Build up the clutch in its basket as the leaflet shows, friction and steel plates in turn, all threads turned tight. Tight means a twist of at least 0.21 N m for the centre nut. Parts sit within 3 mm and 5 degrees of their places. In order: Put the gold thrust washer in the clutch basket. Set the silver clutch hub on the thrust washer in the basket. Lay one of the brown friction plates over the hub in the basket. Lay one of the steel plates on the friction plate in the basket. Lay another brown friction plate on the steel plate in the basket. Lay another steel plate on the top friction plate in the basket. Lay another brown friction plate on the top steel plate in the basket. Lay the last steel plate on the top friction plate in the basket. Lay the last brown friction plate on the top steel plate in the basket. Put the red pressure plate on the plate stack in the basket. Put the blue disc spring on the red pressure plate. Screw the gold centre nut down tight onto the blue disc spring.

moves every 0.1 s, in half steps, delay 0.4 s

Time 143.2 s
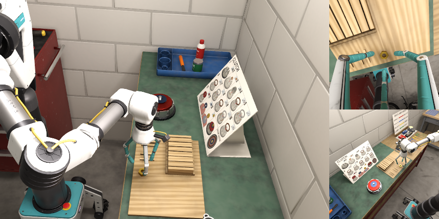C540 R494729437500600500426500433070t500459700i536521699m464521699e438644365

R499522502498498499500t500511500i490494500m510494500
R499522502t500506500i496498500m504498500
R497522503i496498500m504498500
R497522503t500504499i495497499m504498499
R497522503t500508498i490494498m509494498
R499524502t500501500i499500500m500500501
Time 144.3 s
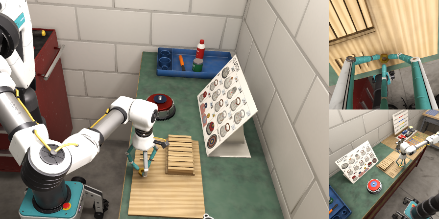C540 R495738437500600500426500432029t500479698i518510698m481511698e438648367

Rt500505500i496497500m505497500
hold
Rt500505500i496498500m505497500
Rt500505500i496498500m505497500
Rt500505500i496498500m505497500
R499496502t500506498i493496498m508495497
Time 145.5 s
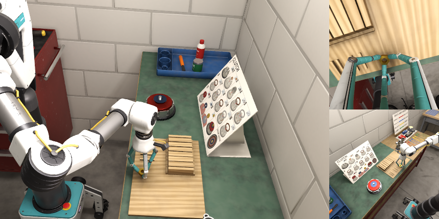C540 R495740437500600500426500432025t500482699i517510700m484510700e438648367

R516458621500504500500t500531487
R517460629500504500500
R517462632500506500500
R517466635
R517468635500506500500
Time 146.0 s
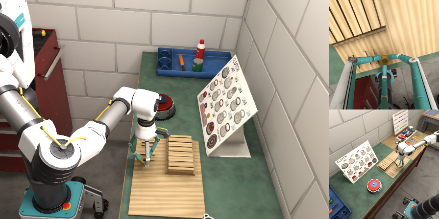C540 R496732448500600500425500434023t500484698i516510699m485511699e444648373

R517468635
R516470634501506498500
R517472635
R517474635501504498500i456475475
R517476635501504498500
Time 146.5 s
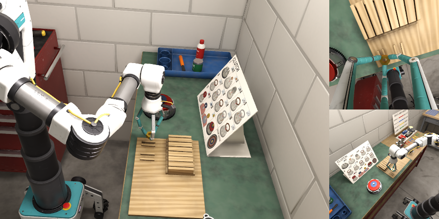C540 R500725474500600500423500436023t500484698i516510699m485510699e459649396

R517478635500506500500
R517480635
R515484631500504497500
R513490618500504497500e495476624
R511500593e490482599
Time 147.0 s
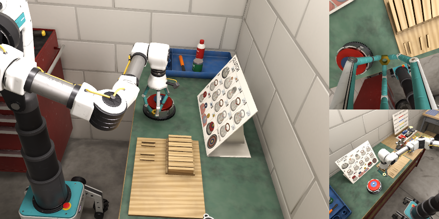C540 R505719506500600500421500439023t500484698i516510699m484510699e467647423

R507506566501504498500e489490575
R503508537t500530487m543474475e492498540
hold
hold
hold
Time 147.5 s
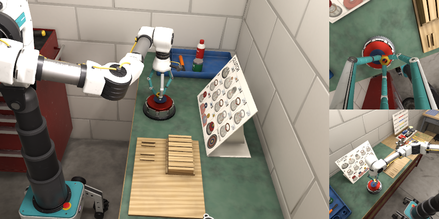C540 R509716531500600499419499442023t500484698i516510699m484510699e467642452

hold
hold
hold
R497500497
hold
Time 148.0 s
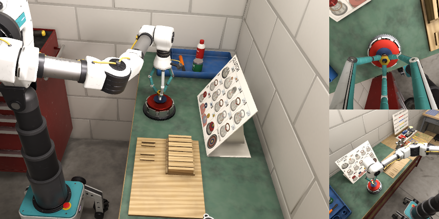C540 R510717538500600500418500443023t500484698i516510699m484510699e466642456

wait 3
R497504503
R499510504
R498516506500498500500
R497516503
R497516503
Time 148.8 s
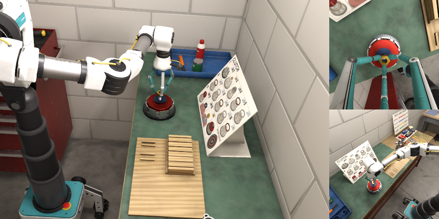C540 R510718537500600500418500443023t500484698i516510699m484510699e466643456

R497512500
R499510502
R499508502
hold
R496502502t500530488m544475475
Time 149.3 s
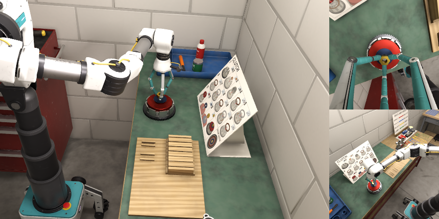C540 R510721538500600500418500442023t500484698i516510699m484510699e466644457

hold
hold
hold
hold
hold
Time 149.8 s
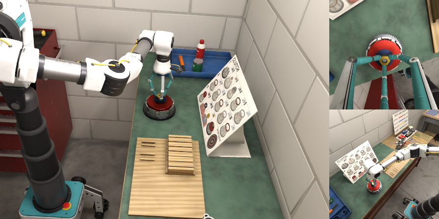C540 R510723538500600500418500442023t500483698i516510699m485510699e465645457

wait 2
R497496503500512500500
R497496503500528500500
R497498503500566500500
R496498502501600498500
R496498502500624497500
R497496503500632500500
R497498503500636500500t500530488i455478475m541474476
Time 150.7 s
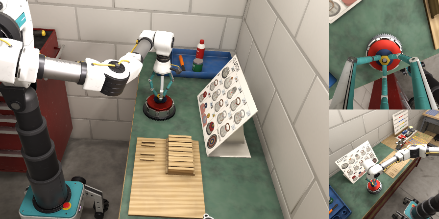C540 R510723538500600500413499451023t500483698i517509699m485511699e465645458

R497498503500636500500e487520512
R497498503500636500500
R497496503500636500500
R496496505500636500500
R496496505498636499500i454479475m541474476
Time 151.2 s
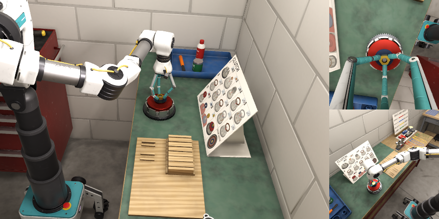C540 R510723538500600500409500542023t500483698i518508699m486510699e463650459

R496498505498636499500
R496498505498636499500e491510511
R496496505500636500500
R499496504500636500500e502496501
R498496506500636500500e499500504
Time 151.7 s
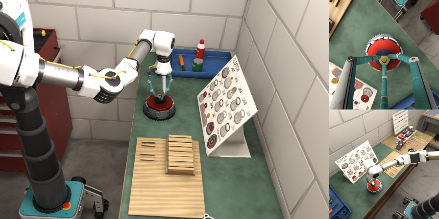C540 R510724538499600500490500600023t500482698i517508699m485509699e459656461

R498496506500636500500e504494501
R498496506500636500500e500498503
R499496504500636500500e502496501
R499496504500636500500e499500504
R499496504498628499500e502496501
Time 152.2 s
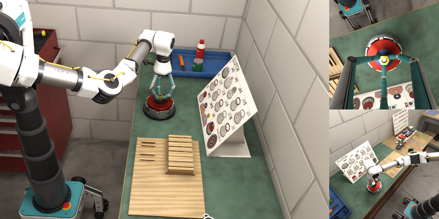C540 R510724538499600500581500559023t500482698i516509698m484508699e458658463

R499496504498590499500
Ri458476476m544477476
R497496503501514498500
hold
hold
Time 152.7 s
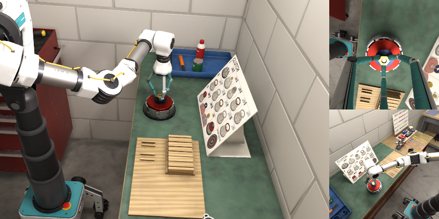C540 R510724538499600500593500463023t500482698i514510698m483508699e458659463

Rm545478476
Rt500524492i468481484m535483484
R499496504500498500500t500508498i488493496m512494496
R499496504500496500500t500499500i501500500m499500500
R499498504500486500500t500499500i501501500
R499498502500470500500t500498500i502501500m500501500
R499498502500436500500t500498500i502501500m500501500
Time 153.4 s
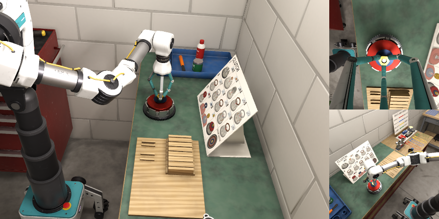C540 R510724538500600500588500452023t500482698i515510698m483509699e458659462

R499498502500402500500t500497500i503501500m499502500e517472489
R499498502500378500500
R500498500500370500500m500501499
R497498500500368500500
R497498500500366500500
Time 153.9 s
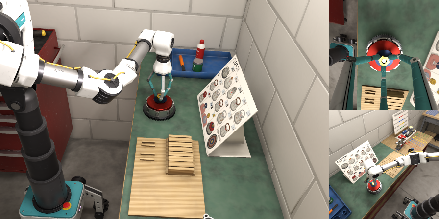C540 R510724538500600500593500463029t500480699i517512699m480509699e458658462

R499498502500366500500i501500500m499501500
R497498500500366500500t500499500i502500500e515470497
R499498502500368500500t500498501
R499498502500368500500m500501501
R499498502500368500500
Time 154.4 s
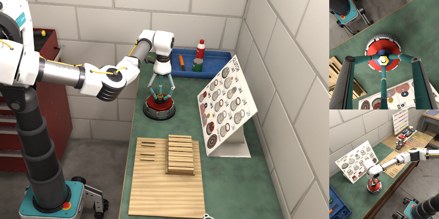C540 R510723538500600500579500561034t500477699i519512699m478511699e462652459

R497498500500366500500i501500501
R497496500500366500500e510474498
R497498500500366500500
R497498500500368500500
R496498502500368500500
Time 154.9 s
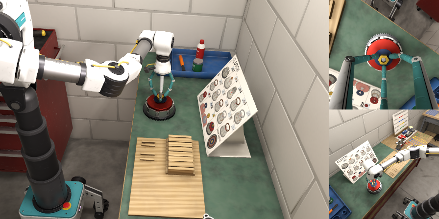C540 R510724538500600500490500600038t500475700i521512699m478513700e465646458

R497498500500366500500
R499498502500366500500e506478505
R499498502500366500500
R499498502500374500500
R497498500500412500500
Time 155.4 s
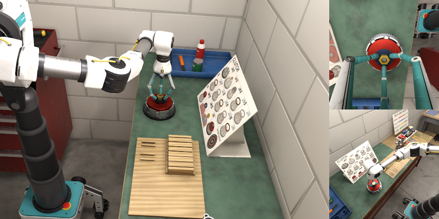C540 R510724538500600500410500544038t500475700i522513700m478513700e466642457

R497498500500456500500
hold
hold
hold
R497496500500506500500t500503500i497499500m503499500
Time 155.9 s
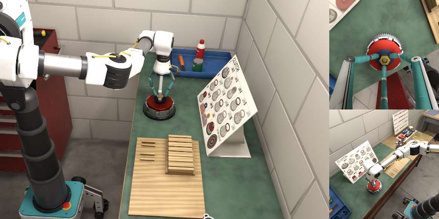C540 R510724538500600500412500453038t500475700i522513700m478513700e467638457

R496496499500512500500t500506500i495498500m505497500
R496496499500514500500i495497500
R497498500500512500500t500506500i496497500m505497500
R497498500500516500500t500501500i499500500m505497500
R497498500500530500500t500502499i498499499m502499499
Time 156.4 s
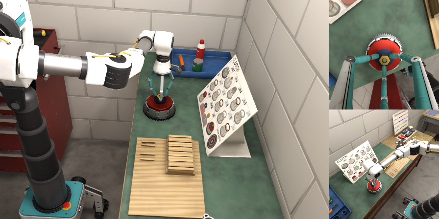C540 R510723538500600500415500448037t500475700i521512700m478512700e467638457

R497498500498566499500t500515495i481490493m517490493
R498498499498600499500t500527489i466481484m530481485e496510505
R497498500498624499500t500527490
R497498500500632500500i469482486m530481486
R497496500500634500500t500527490i467480484m532480484e495514503
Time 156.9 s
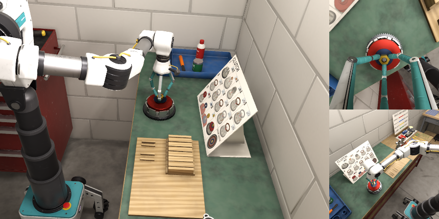C540 R510723538500600500407500464027t500480700i518510700m484510700e467638457

R497496500500634500500
R496496502500636500500t500528489i465479483m534479483
R496496502500636500500t500530488i463478481m536478481
R496496502500636500500e492518506
R496496502498634499500t500533486i459476478m539475478
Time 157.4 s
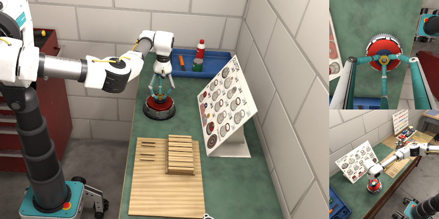C540 R510723538500600500416500554024t500482699i516510699m485509699e466642457

R496496502498634499500t500535485i457475476m541474476
R496496502500636500500m541474477
R496496502500636500500e489522509
R497496503500636500500
R497496503500634500500
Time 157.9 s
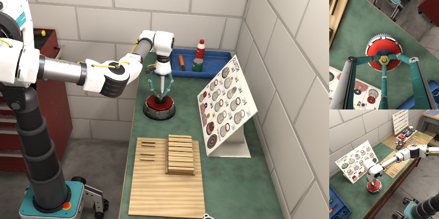C540 R510724538500600500503500600023t500482699i516509699m485509699e465646457

R497496503500636500500
R497496503500636500500e484524513
R497496503500636500500
R497496503498634499500
R497496503498634499500
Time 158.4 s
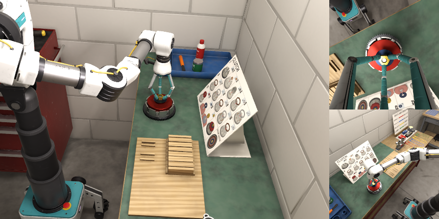C540 R510724538499600500582500557023t500482699i516510699m485509699e462652459

R497496503498636499500e488514514
R499496502500636500500i458473476m542474476e495506506
R499496502500636500500
R499496502500634500500
R499496502498634499500e478520523
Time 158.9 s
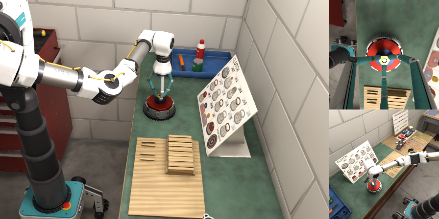C540 R510724538500600500586500449023t500483698i516510699m485509699e458658462

R499496502498628499500
R499496502498590499500
R497496500500546500500
hold
hold
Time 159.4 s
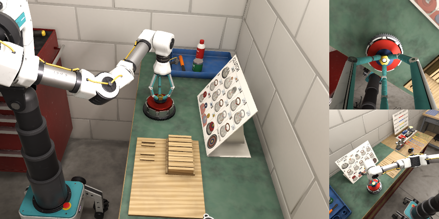C540 R510724538500600500501500400023t500483698i516509699m485510699e455662465

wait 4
R498494499
Rt500534486i457474476m541473476
hold
hold
Rt500518494i477486491m522486491
R498494499500496500500t500501500i500500501m501500500
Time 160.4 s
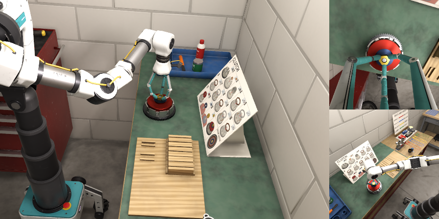C540 R510724538500600500472500404023t500482698i516509699m485509699e452664467

R498494499500488500500t500499500i501500500m499501500
R498496499501472498500t500499500i501500500
R497498500501438498500t500499499i501500499m499501499e519484484
R497498500500404500500t500498499i502501499
R497498500500382500500t500495500i504502500m496503500
R497498500500374500500t500494501m495503500
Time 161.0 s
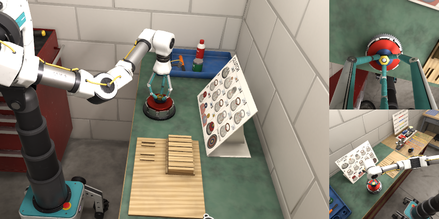C540 R510723538500600500476500403028t500480699i518511700m482511700e453664467

R498498499500372500500t500496501
R497498500502372501500t500499500m499500500e523468482
R498498499502372501500t500501500
R498498499500372500500
R497498500500372500500
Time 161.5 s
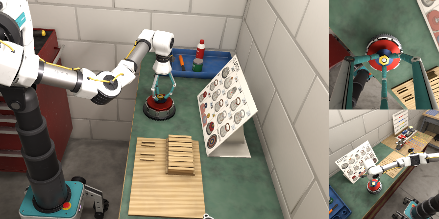C540 R510723538500600500550500414039t500474699i522513699m477514699e457660463

R497496503500372500500
R499498502500372500500e516468493
R499498502500370500500
R498498499500370500500
R497498500500372503500
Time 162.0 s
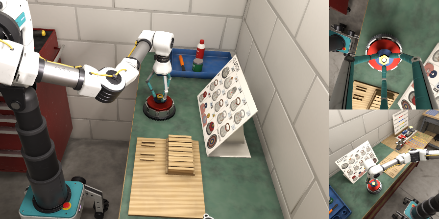C540 R510723538500600500599500484039t500474699i522513700m477513699e461654459

R497498500499372502500
R499496502500372500500
R496498502500370500500e510474498
R497498500500372500500
R497498500500372500500
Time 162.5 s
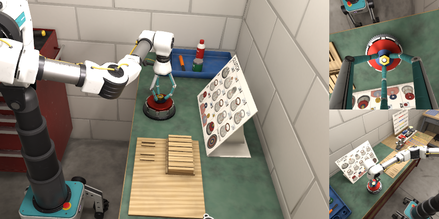C540 R510723537499600500560500580039t500474699i522513700m477513699e464648457

R499498502500372500500
R499496502500370500500
R497498500500370500500e507478501
R497498500500372500500
R497498500500372500500
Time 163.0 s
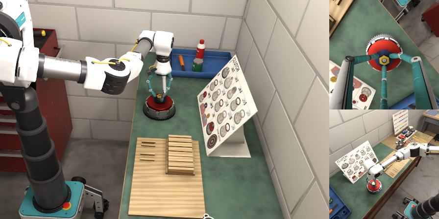C540 R510723538500600500467500594039t500474699i522513700m477513699e466643457

R496498502500372500500
R499498502500378500500
R499498502500414500500
hold
hold
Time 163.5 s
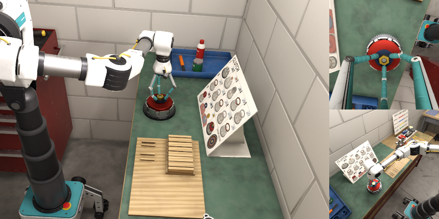C540 R510723538500600500403500524039t500474699i522513700m477513699e467639457

hold
hold
R497498500
hold
R497498500500496500500t500504500i496497500m504498500
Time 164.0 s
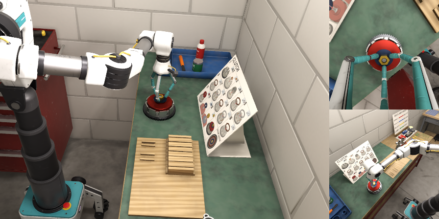C540 R510723538500600500403500477039t500474699i522513700m477513699e468638457

R497500500500490500500
R497500500500490500500t500504500i495498500m504498500
Rt500504500i495498500m503498500
R497498503500506500500t500504500i495498500m503498500
R497498503500518500500t500499500i500499500m499500500e499496504
R497498503500544500500t500512496i484491494m515491495
R497498500500580500500t500526490i467482484m531482486
R497498500500608500500t500527490i464482483m532481485
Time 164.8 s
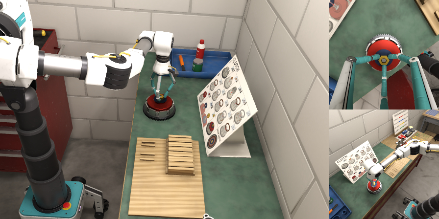C540 R510724537500600500404500472028t500479699i517510700m482511699e468638456

R497498500500622500500t500523492i467483485m529482487e497512503
R497498500498624499500t500523492
R496498502498626499500
R499498502500626500500
R499498502500626500500
